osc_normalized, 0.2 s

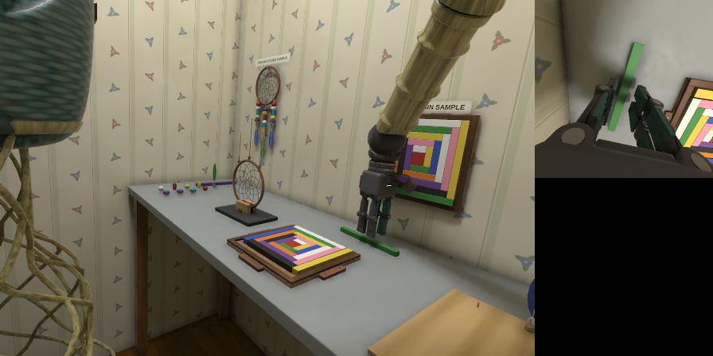R 785 -246 47, 0 1 -100, -99 12 0, 30. Camera 105 -618 289, 63 75 -18, 77 -63 8

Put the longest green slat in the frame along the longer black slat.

[-0.003, -0.009, -0.002, 0.000, 0.000, 0.000, 0.47]
